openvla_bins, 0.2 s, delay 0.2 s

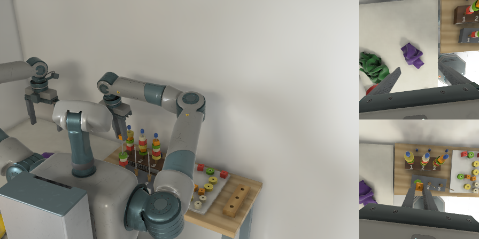R -240 68 1684, 10 79 61, 83 27 -48, 23. L -563 21 1720, -1 87 49, 92 20 -35, 128. Base. Camera 1090, 1 -87 -49

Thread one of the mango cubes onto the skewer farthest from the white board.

128 128 128 128 128 129 42 128 128 128 128 128 128 255 128 128 128
